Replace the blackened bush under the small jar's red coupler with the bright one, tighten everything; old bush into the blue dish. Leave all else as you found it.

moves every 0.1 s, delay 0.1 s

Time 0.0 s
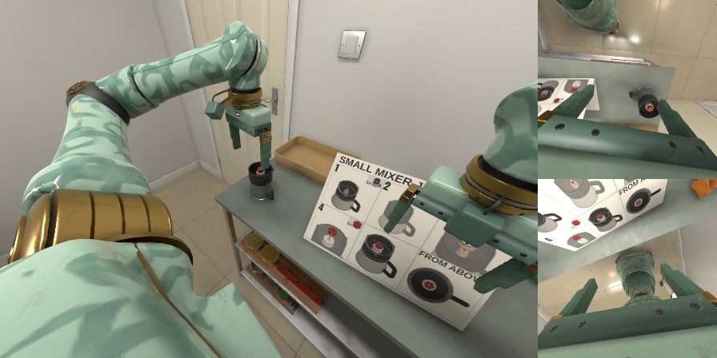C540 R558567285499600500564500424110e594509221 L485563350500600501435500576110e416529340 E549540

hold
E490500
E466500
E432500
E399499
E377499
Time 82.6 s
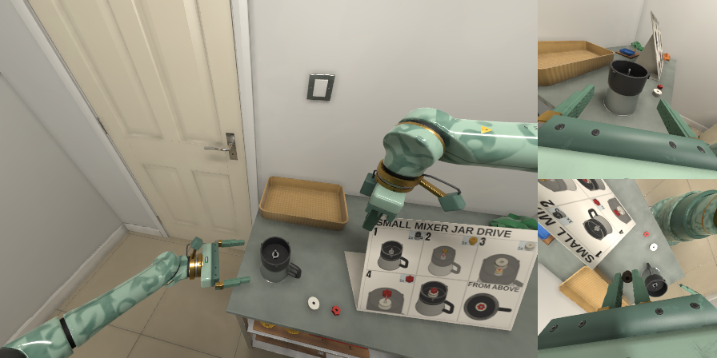C540 R556586314500600500443500418017e616523273 L478639320595521522522500402110e390599252 E503540

R507496499
hold
R500499500
hold
hold
B499499503
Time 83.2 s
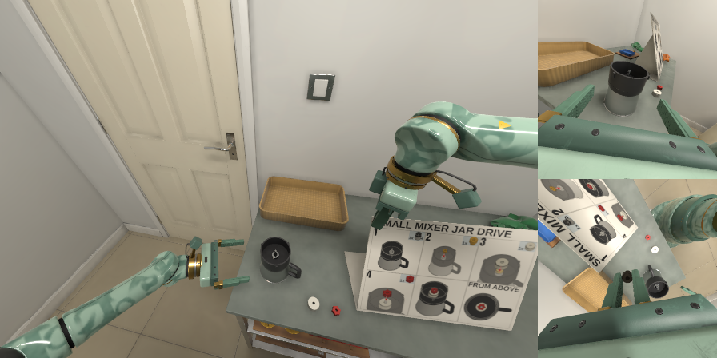C540 R558585313500600500443500418017e617522271 L478639320595521522522500402110e390600252 E503540

B496496507
B493491512
B490487517
B487484522
B485480526
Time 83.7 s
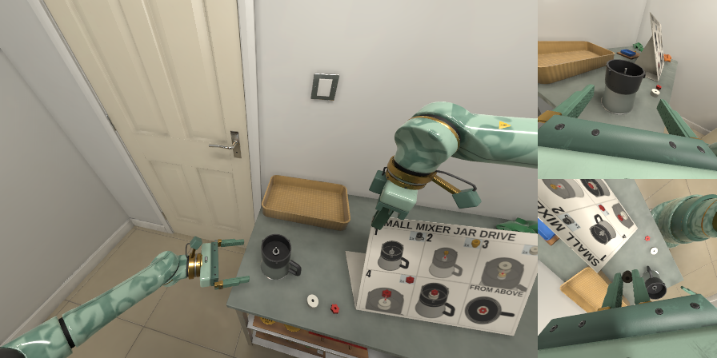C540 R558585313500600500443500418017e617522271 L478639320595521521522500402110e390599252 E503540

B483476531
B480473535
B477470539
B476468543
B474465546
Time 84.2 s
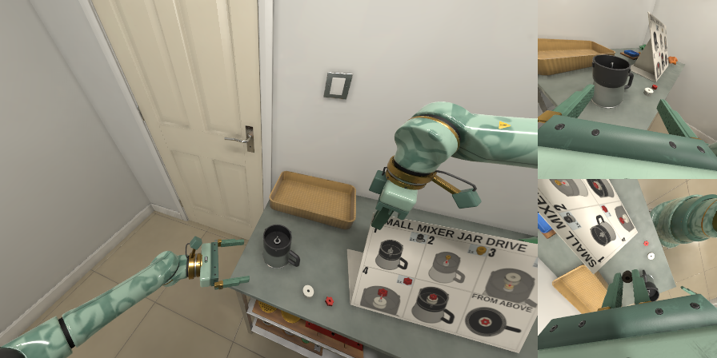C540 R558585314500600500443500418017e617522272 L478639320595521521522500402110e390600252 E503540

B472463549
B471461551
B471459553
B470458554
B469457556
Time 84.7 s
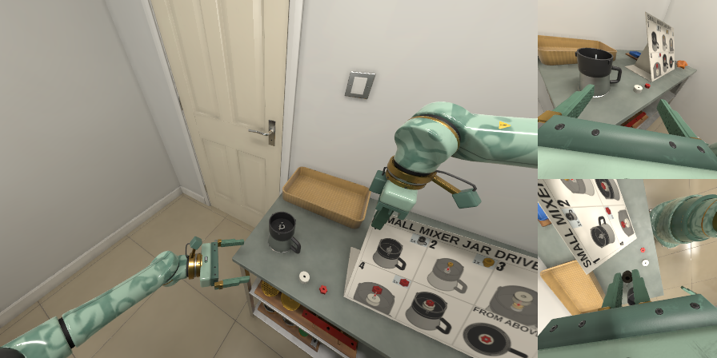C540 R558585314500600500443500418017e617522271 L478639320595521522522500402110e390600252 E503540

B468457556
B468456557
B469457556
B469457556
B470458554
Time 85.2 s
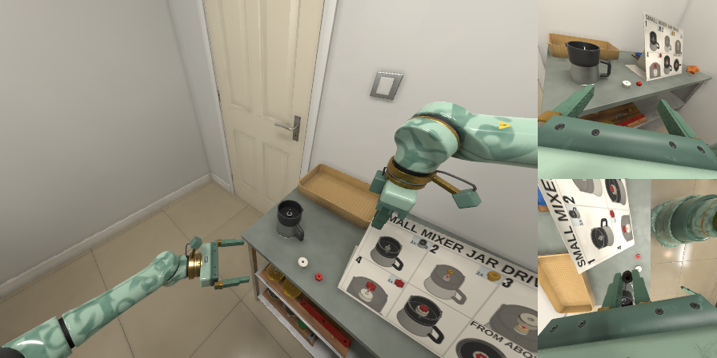C540 R558585313500600500443500418017e616522271 L478639320595521522522500402110e388599256 E503540

B471460553
B472462550
B473464547
B474465545
B476468542
